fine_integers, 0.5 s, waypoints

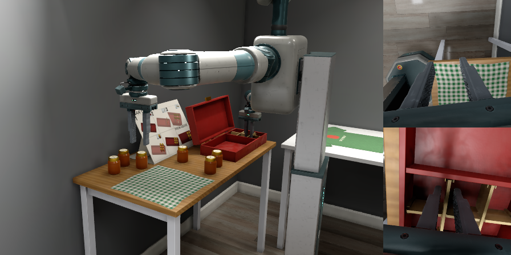R 319 -590 41, 1 0 -100, 99 -13 1, 22. L 428 450 300, 0 0 -100, 100 -4 0, 46. Base. Camera -277 1526 700, 41 -87 -26, -91 -42 1
31858,-59002,4127,23582,20660,57,2193,42804,44974,29998,-22611,-21746,28,4603,0,0,0

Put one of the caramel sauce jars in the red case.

32470,-58028,8718,23590,20754,151,2350,42776,45007,30002,-22617,-21756,26,4603,11,-1,1
